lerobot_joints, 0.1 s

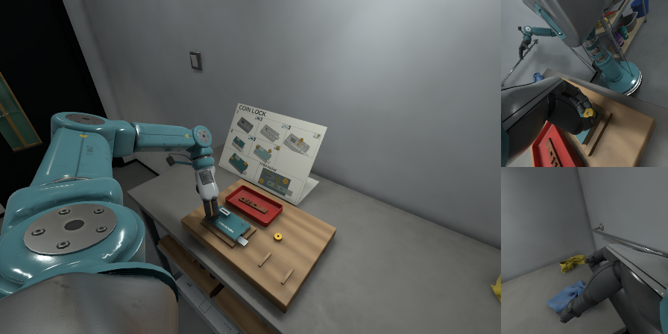R joints -3 26 29 140 61 -70 52, 425 -269 226, 36 77 -53, 92 -38 6, 96, tips 15 -12 123, 21 106 124, 4 106 125. L joints 83 92 -98 80 -51 85 59, 298 531 86, 1 0 -100, 16 99 0, 17, tips 16 -32 123, 24 -63 125, 6 -64 124. Torso joints 293. Base. Head 55 34. Camera 125 73 568, 48 68 -56, 82 -58 0
{"right_j1.pos": -2.8, "right_j2.pos": 26.2, "right_j3.pos": 29.1, "right_j4.pos": 140.3, "right_j5.pos": 61.1, "right_j6.pos": -70.1, "right_j7.pos": 51.9, "right_grip.pos": 100, "right_thumb_x.pos": 15.0, "right_thumb_y.pos": -12.0, "right_thumb_z.pos": 123.1, "right_index_x.pos": 21.2, "right_index_y.pos": 105.6, "right_index_z.pos": 124.3, "right_middle_x.pos": 4.0, "right_middle_y.pos": 106.3, "right_middle_z.pos": 125.3, "left_j1.pos": 83.4, "left_j2.pos": 92.4, "left_j3.pos": -98.1, "left_j4.pos": 79.8, "left_j5.pos": -51.1, "left_j6.pos": 84.8, "left_j7.pos": 58.8, "left_grip.pos": 17, "left_thumb_x.pos": 16.1, "left_thumb_y.pos": -31.9, "left_thumb_z.pos": 123.5, "left_index_x.pos": 23.7, "left_index_y.pos": -63.5, "left_index_z.pos": 124.9, "left_middle_x.pos": 5.8, "left_middle_y.pos": -63.5, "left_middle_z.pos": 124.3, "t1.pos": 293.4, "forward.pos": 0.0, "left.pos": 0.0, "turn_left.pos": 0.0, "pan.pos": 54.6, "tilt.pos": 33.7}

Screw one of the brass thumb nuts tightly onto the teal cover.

{"right_j1.pos": -2.9, "right_j2.pos": 26.1, "right_j3.pos": 29.1, "right_j4.pos": 140.2, "right_j5.pos": 61.1, "right_j6.pos": -70.0, "right_j7.pos": 51.7, "right_grip.pos": 100, "right_thumb_x.pos": 15.0, "right_thumb_y.pos": -12.0, "right_thumb_z.pos": 123.1, "right_index_x.pos": 21.2, "right_index_y.pos": 105.6, "right_index_z.pos": 124.3, "right_middle_x.pos": 4.0, "right_middle_y.pos": 106.3, "right_middle_z.pos": 125.3, "left_j1.pos": 85.4, "left_j2.pos": 85.3, "left_j3.pos": -98.3, "left_j4.pos": 78.0, "left_j5.pos": -61.7, "left_j6.pos": 97.2, "left_j7.pos": 41.1, "left_grip.pos": 2, "left_thumb_x.pos": 16.7, "left_thumb_y.pos": -48.7, "left_thumb_z.pos": 117.7, "left_index_x.pos": 22.3, "left_index_y.pos": -55.0, "left_index_z.pos": 122.2, "left_middle_x.pos": 5.7, "left_middle_y.pos": -55.7, "left_middle_z.pos": 121.0, "t1.pos": 294.3, "forward.pos": 0.0, "left.pos": 0.0, "turn_left.pos": 0.0, "pan.pos": 54.5, "tilt.pos": 33.7}
